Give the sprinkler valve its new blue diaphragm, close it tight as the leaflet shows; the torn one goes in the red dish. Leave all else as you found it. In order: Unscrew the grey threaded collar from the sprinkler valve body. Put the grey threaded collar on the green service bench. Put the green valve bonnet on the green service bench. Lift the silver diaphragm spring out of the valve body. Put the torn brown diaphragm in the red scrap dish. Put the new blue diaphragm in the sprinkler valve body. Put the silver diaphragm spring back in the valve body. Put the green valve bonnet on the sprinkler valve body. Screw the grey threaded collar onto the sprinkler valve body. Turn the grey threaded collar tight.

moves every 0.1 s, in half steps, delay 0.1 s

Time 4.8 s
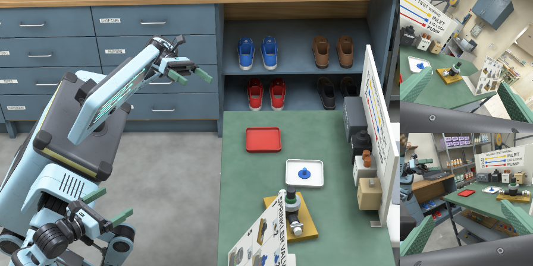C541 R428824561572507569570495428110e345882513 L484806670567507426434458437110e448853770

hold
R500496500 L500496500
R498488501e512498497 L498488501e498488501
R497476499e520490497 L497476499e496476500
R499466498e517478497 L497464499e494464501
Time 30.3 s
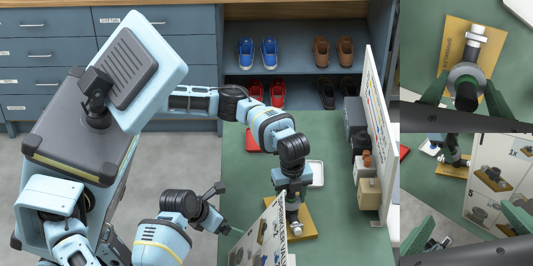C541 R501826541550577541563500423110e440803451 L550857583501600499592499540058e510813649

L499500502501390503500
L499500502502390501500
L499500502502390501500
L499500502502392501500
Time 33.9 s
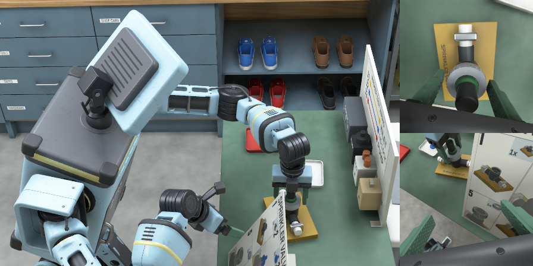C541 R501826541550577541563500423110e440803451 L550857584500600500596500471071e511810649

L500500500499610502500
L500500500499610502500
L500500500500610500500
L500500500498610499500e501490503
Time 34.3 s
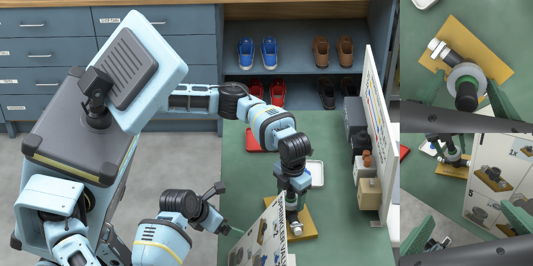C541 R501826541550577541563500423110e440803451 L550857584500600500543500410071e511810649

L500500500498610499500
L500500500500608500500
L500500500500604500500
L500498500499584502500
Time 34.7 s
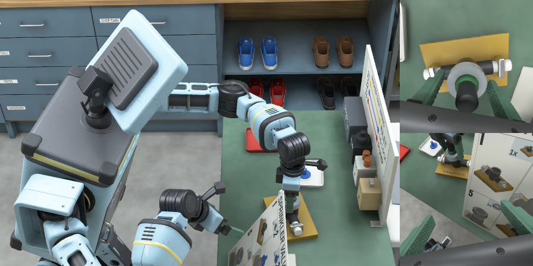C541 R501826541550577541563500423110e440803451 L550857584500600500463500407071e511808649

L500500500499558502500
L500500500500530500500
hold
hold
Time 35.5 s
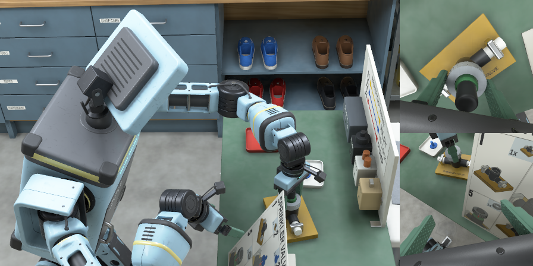C541 R501826541550577541563500423110e440803451 L550856584500600500432500427058e511808649

L500500500500500500490
L500500500500500500490
L500500500500500500490
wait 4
L500500500500454500500e501496503
L500500500500408500500
L500500500501392498500
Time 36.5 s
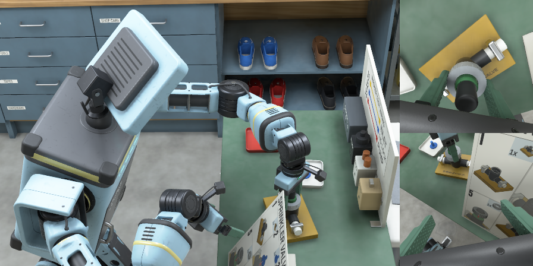C541 R501826541550577541563500423110e440804451 L550856584500600500451500413057e511808649

L502500501501390498500
L502500501501390498500e501498498
L502498501503390499500
L502498501503390499500
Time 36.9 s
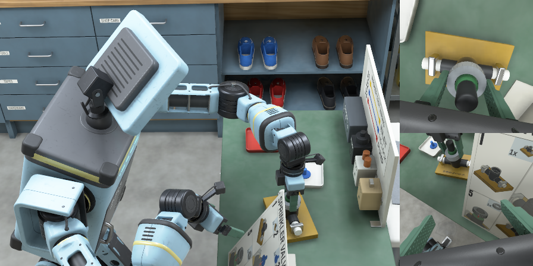C541 R501826541550577541563500423110e440803451 L550856583500600499531499405057e511809649

L501498503503390499500
L501498503503390499500
L501498503502390501500e500502496
L501498503504390502500
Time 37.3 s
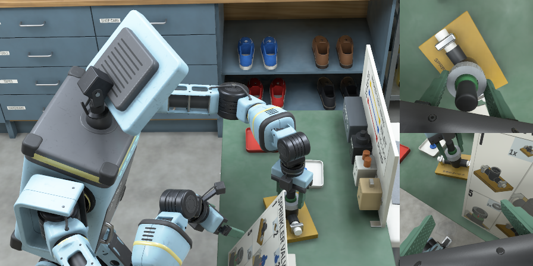C541 R501826541550577541563500423110e440803451 L550856583500600499591499459057e511811649

L501498503504390502500
L499498502502390501500
L499498502502390501500e500502496
L499498502502390501500
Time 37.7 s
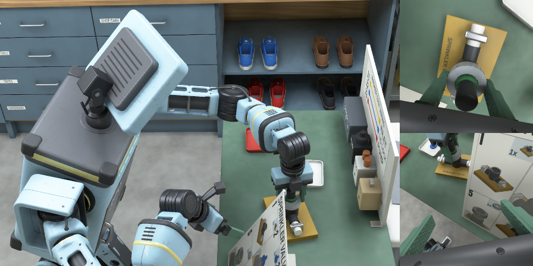C541 R501826541550577541563500423110e440803451 L550856583501600499592500540057e510812649

L499498502502390501500
L499498502501390503500
L499496502501390503500e500504496
L499496502501392503500
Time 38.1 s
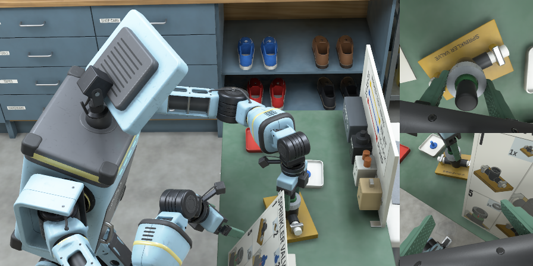C541 R501826541550577541563500423110e440803451 L550856583501600499532500595057e510814648

L499496502501390503500
L499496502502390501500
L497496501502390501500e500504496
L497496501502390501500
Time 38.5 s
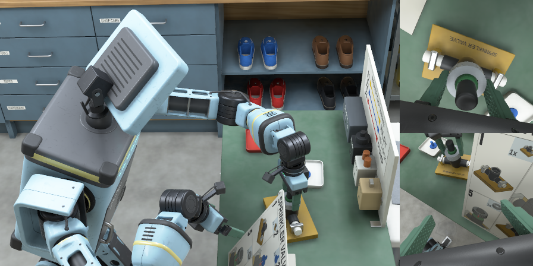C541 R501826541550577541563500423110e440803451 L550856584501600500452501588057e510816648

L497496501502390501500
L499496502502392501500
L500498500501396503500e499508493
L500502500500416500500
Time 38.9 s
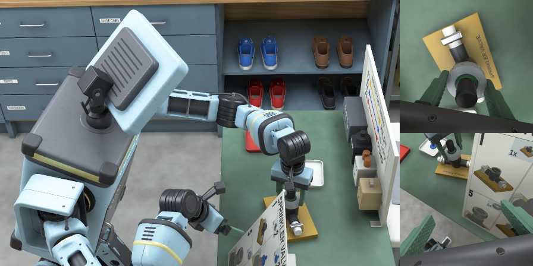C541 R501826541550577541563500423110e440803451 L550855584500600500403500524057e509818646

L500500500501442498500
L498500499500470500500
hold
hold
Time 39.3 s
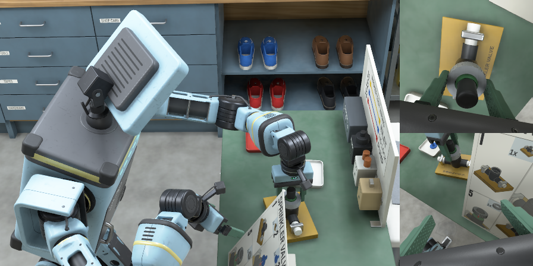C541 R501826541550577541563500423110e440803451 L550855584500600500401500487057e509820646

hold
L500488500
L500472500
L500462500
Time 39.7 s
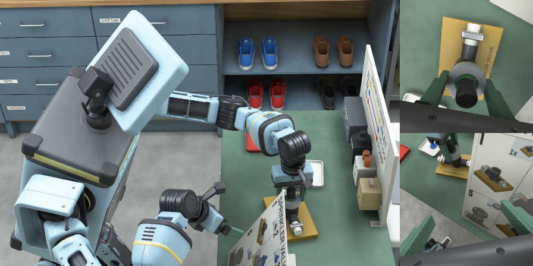C541 R501826541550577541563500423110e440803451 L550853584500600500401500488057e509818646

L500458500e506464501
L500448500e509444504
L501438503e507434508
L494442513500504500500e506440521
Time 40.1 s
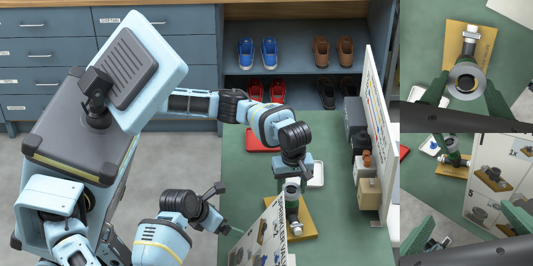C541 R501826541550577541563500423110e440803451 L550843584500600500401500488057e511808647

L487452531500512500500e502444541
L475478559500522500500e496456576
L467500582500528500500e486476600
L460532590499532502500e479508601
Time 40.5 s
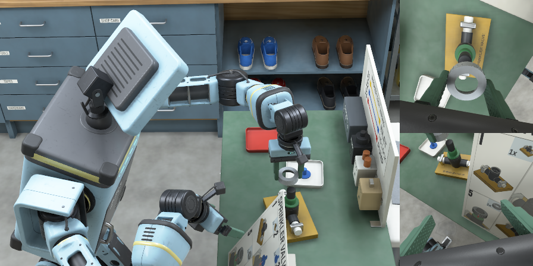C541 R501826541550577541563500423110e440804451 L546835593501600500400501500057e510799662

L461548583499536502500e474524594
L467568573501536503500
L473578565502534501500
L475578559500532500500
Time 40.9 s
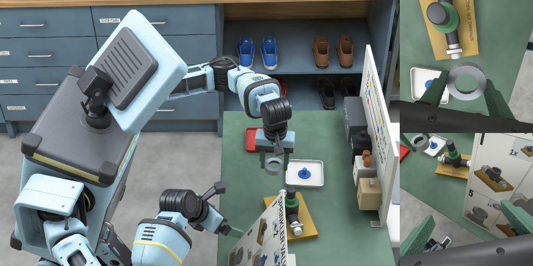C541 R501827541550577541563500423110e440803451 L538848610500600500403500526057e504806680

L474578557500530500500
L481572544500524500500
L487564527500516500500
L493558514500508500500
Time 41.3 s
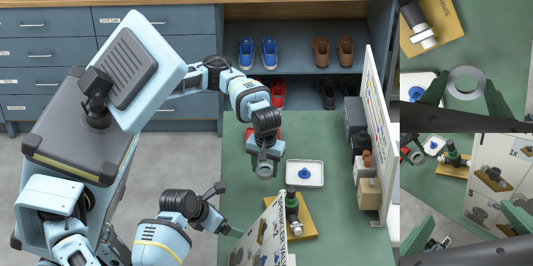C541 R501826541550577541563500423110e440803451 L533864621500600500410500545057e498812690

L497552505
L500536500
L500522500
L500510500
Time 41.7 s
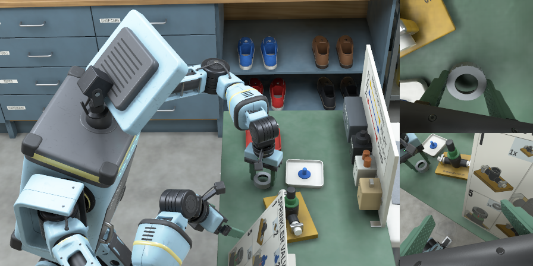C541 R501826541550577541563500423110e440803451 L533873622500600500412500547057e497816690

L500504500
hold
hold
R511498519500504500460 L500500500500500500517
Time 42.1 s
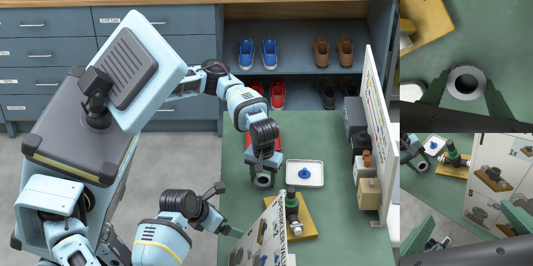C541 R501826541550577541563500423110e440803451 L533874622500600500411500547057e497816690

R522494542501510498460 L500496500
R534492566501514498460 L502478501500504500500
R545492580501516498462 L504458502501510498500
R552494584501516498500e587486581 L509454504501536494500
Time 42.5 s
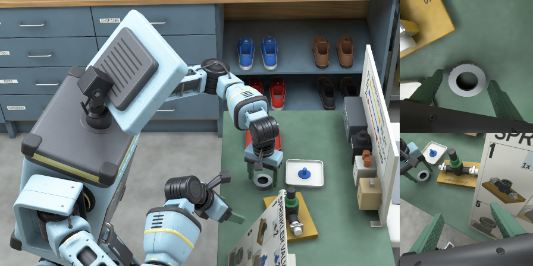C541 R508825554554576536556500417063e455802462 L533870622501600500413501550074e497814690

R558496582501518498500e578484585 L513462509500566491500
R563502576501518498500e567490586 L517472511501580489500
R569506572501518498500 L520478510502582487500
R577516560501518498500 L518486509504584487500
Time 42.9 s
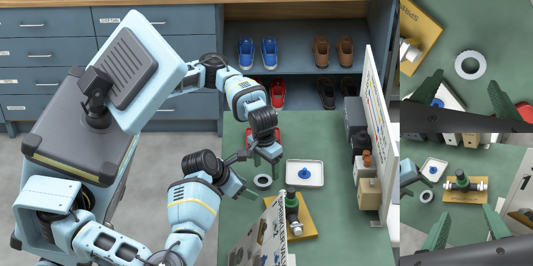C541 R521825571559576529544500410054e470800481 L536863624509600498452506588074e496811693

R584520550501518498500 L518484509504584487500
R589526537501518498500 L518482509507584486500
R589532528501518498500 L518482509510584485500e490486515
R579536521501514498500 L518484509512584486500e490484515
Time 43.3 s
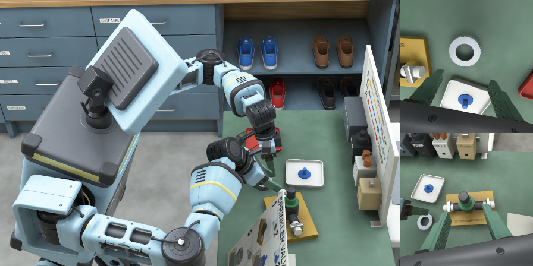C541 R540831581563575521531500405054e477802498 L540859626518598495515502599074e494809696

R565540514501510498500 L518484509512582484500e490486515
R546544507501508498500 L518484509513582482500
R530544503 L517484511515582483500
R519542503 L518480509518582482500
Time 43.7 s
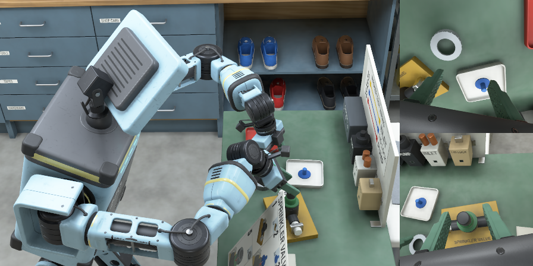C541 R551840584564575517526500403054e479807505 L544856628527596491570487571074e491806700

R513538500 L518482509519580480500
R509524500 L518484509521580479500
L517484511524580478500e488486514
L515482510524578478500e489484513
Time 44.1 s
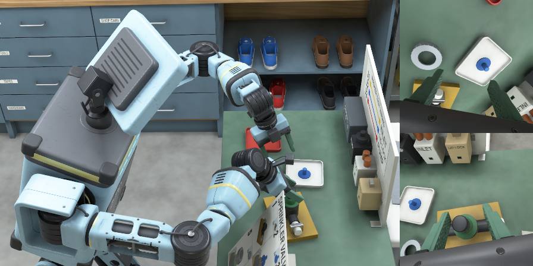C541 R553845584564574517526500403054e479810506 L548852630535593487593467515074e489804703

L516482508527578477500e490490511
L518482509529576477500e490492511
L518484509530576475500e488492512
L518484509532576476500
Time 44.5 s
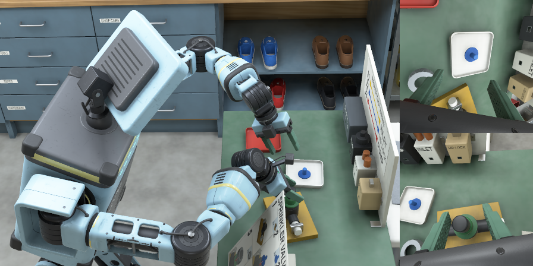C541 R553845584565574518526500403054e479810506 L552848632543589484577455455074e487802705

L517482511535574475500
L517482511536572473500
L518482509536572473500
L518482509537572474500
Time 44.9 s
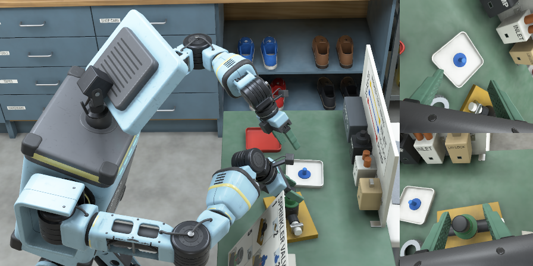C541 R553845584565574518526500403054e479810506 L556844634551584481530462413074e484801708

L518482509538570472500
L516482508538570472500
L515484510536566473500
L512486508528552478500e488490510
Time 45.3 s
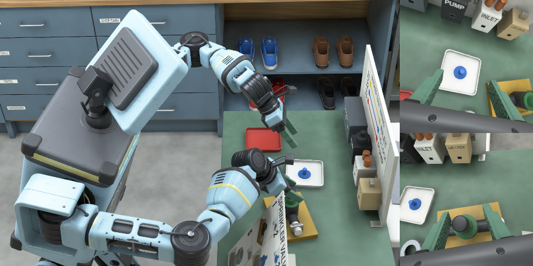C541 R553845584565574518526500403054e479810506 L559840636557578476475488404074e481801710

L509490504521536484500
L504494502511518492500
hold
L500500500500500500500
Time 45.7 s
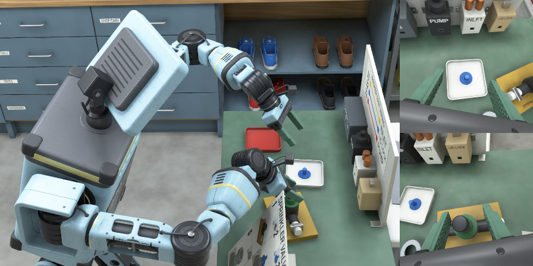C541 R553845584565574518526500403054e479810506 L560839637559577474459500409074e480799711

hold
R497502501
R490508511
R485512517
R488512514
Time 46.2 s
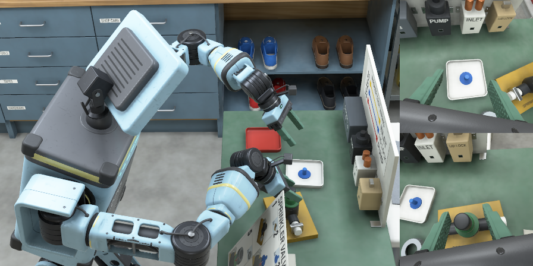C541 R551846586565574518526500403054e479811507 L560839637559577474459500409074e480799711

R496508505
hold
hold
R500500500500500500460
R500500500500500500460
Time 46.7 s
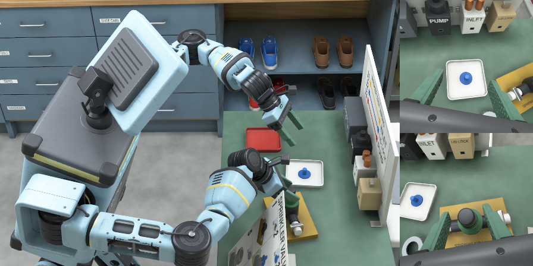C541 R550847586565574518526500403054e479811507 L560839637559577474459500409074e480799711

R500500500500500500460
R500500500500500500463
hold
hold
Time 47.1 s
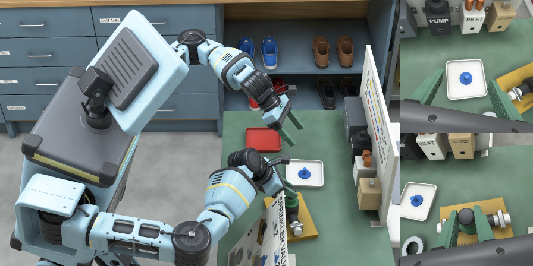C541 R550847586565574518526500403025e479811507 L560839637559577474459500409074e480799711

R500498500
R500482500
R500462500
R500450500e503466499 L500500500
R496450500500498500500
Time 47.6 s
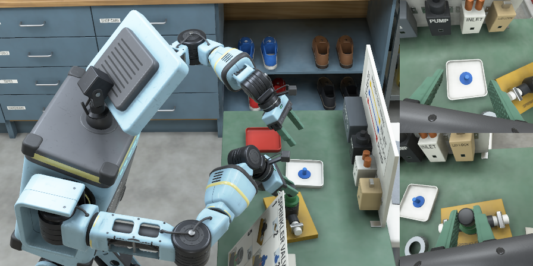C541 R550842586565574518526500403025e480807507 L560839637559577474459500409074e480799711

R483458503500492500500
R466470506500486500500
R447490508500476500500
R432514511500468500500
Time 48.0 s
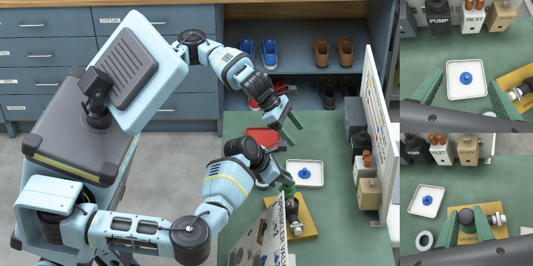C541 R545834587563574523534500406025e479804502 L561839637559577474459500409074e480799711

R430538510500466500500
R435552510500464500500
R439562510500464500500
R445566508499466502500
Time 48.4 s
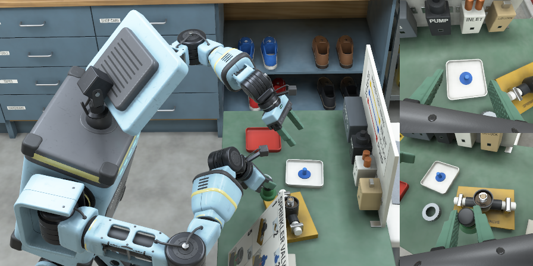C541 R530843589555574538557500418025e475812493 L560839637559577474459500409074e480799711

R456566507499472502500e483532476
R469562505500480500500e486528484
R483556503500488500500e490528493
R494552499e492530498
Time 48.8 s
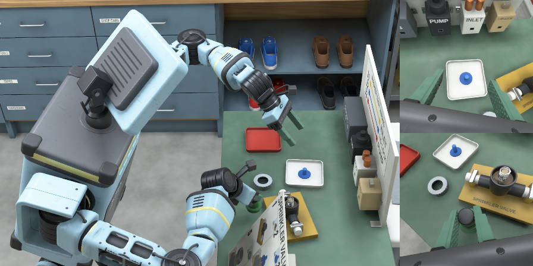C541 R521857590547574548571500430025e472819489 L560839637559577474459500409074e480799711

R500538500e495522502
R500522500
R499510502
R500502500
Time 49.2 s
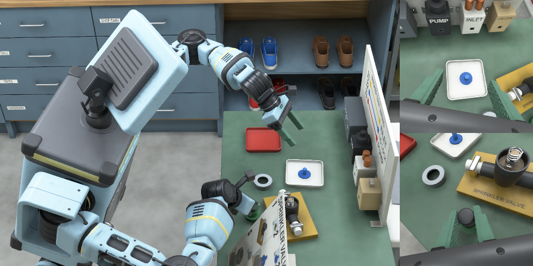C541 R521863590546574548572500431025e471822490 L560839637559577474459500409074e480799711

hold
R500502500
R500502500498500499517
hold
R500500500500500500500
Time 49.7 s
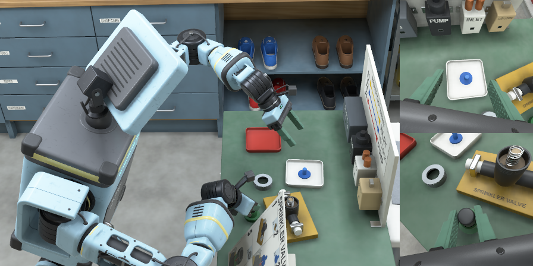C541 R521864590547574548572500431041e471822490 L560839637559577474459500409074e480799711

hold
R498496499
R493482492
R486464484500500500496
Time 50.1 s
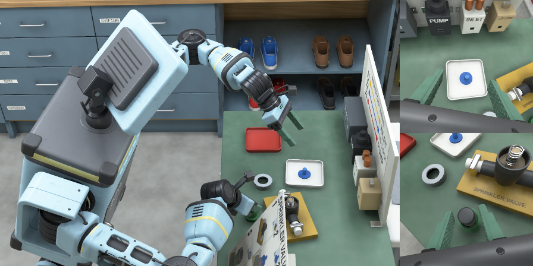C541 R520862590546574548572500431042e471821489 L560839637559577474459500409074e480799711

R483450476500502500500
R488446474500506500500
R517454484500516500500
R549466495500528500500e519476525
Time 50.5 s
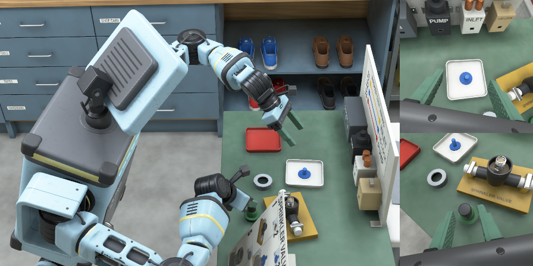C541 R519852585550574545568500426038e470816485 L560839637559577474459500409074e480799711

R566472501500532500500e524476538
R571474501500534500500
R572474499500534500500
R570478499500532500500
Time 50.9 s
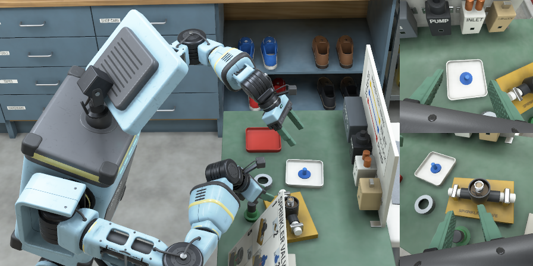C541 R535846585559575531547500412038e476812495 L560839637559577474459500409074e480799711

R564484500500530500500
R557496501500526500500
R543516503501518498500
R530532503501508498500
